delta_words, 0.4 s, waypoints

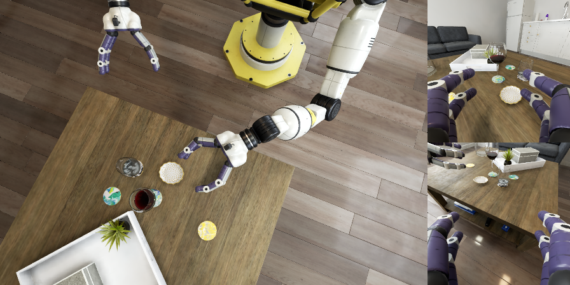R -384 978 558, 4 59 -81, -99 -7 -10, 202, tips 29 -117 235, 29 116 235, -29 116 235, -29 -116 235. L -89 975 89, -86 21 -47, -47 2 88, 125, tips 29 76 235, 29 -75 235, -29 -75 235, -29 75 235. Camera 1592, -1 98 21, 100 1 0

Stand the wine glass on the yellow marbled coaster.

R right 0 tipaway 0i500500500m500500500 L left 89 down 13 near 37 tipnear 2 ccw 6 tipleft 4 open 1t500500500i500500500m500500500r500500500
